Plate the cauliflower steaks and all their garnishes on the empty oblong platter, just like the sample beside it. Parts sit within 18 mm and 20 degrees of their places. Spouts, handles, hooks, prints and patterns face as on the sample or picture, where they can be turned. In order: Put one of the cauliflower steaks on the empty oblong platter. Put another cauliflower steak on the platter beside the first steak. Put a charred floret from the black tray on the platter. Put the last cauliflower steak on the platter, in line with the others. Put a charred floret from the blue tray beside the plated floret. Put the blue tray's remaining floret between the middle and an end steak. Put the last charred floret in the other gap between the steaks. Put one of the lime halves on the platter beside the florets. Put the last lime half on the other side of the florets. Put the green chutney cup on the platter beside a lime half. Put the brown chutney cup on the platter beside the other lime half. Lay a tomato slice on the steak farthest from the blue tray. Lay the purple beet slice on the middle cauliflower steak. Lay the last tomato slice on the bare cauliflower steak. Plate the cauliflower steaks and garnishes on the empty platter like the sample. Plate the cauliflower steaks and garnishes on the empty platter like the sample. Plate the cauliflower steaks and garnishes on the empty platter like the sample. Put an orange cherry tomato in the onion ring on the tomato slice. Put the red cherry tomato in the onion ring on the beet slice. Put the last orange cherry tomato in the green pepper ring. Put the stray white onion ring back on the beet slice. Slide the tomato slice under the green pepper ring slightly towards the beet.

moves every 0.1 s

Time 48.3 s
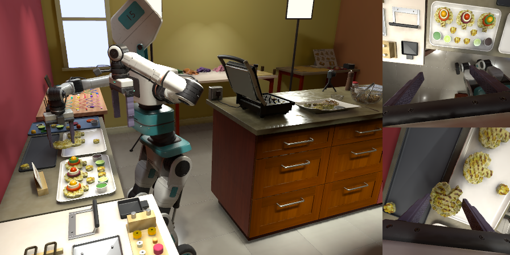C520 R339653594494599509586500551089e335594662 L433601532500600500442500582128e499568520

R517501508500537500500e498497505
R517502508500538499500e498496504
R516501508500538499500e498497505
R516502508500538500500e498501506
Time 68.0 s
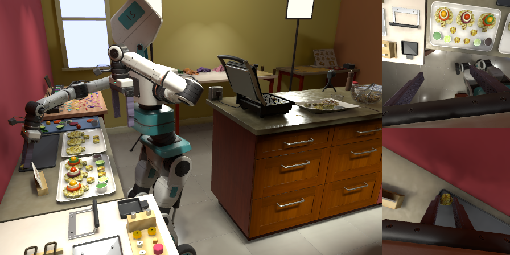C520 R310663554477595479434500575034e349595639 L433601532500600500442500582128e499568520

hold
R500499500
R500496500
R500492501500501500500
R502487503500502500500
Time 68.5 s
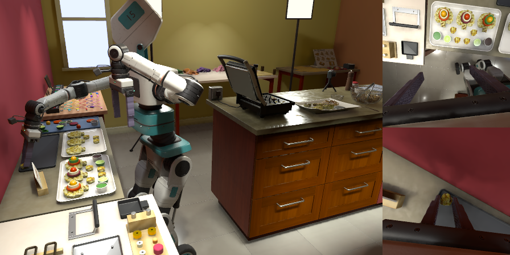C520 R310662554477595479434500575033e349594640 L433601532500600500442500582128e499568520

R504482505500505500500
R509481510500515500500
R513483516500525500500
R516487520500532500500
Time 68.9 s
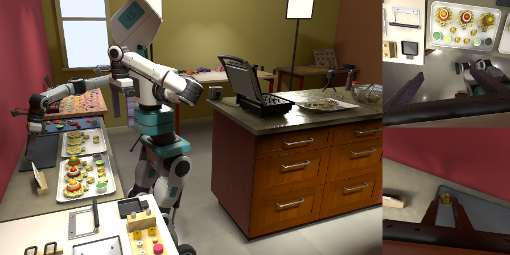C520 R313654559473595484452501588033e345590643 L433601532500600500442500582128e499568520

R518491523501537499500
R519495523501539499500
R519496522500539500500
R518498523500540500500
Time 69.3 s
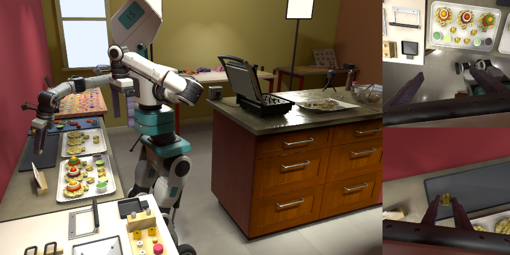C520 R321651569469595502508500600033e346588643 L433601531500600500442500582128e499568520

R519499523500540499500
R519501523500539499500
R519501523500539500500
R519500524500539500500e498496501
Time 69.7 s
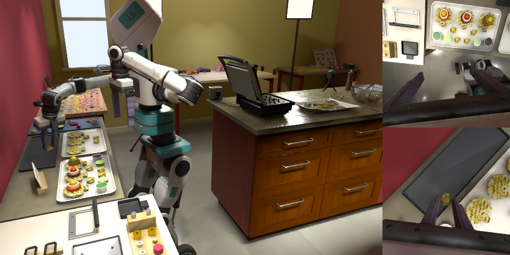C520 R328651578475595517557501582033e346589642 L433601532500600500442500582128e499568520

R519500523500539499500e496486504 Le500500500
R518500523500539499500e495481507 Le501500500
R519500523500539500500e493481510
R519499524500539500500e490488514
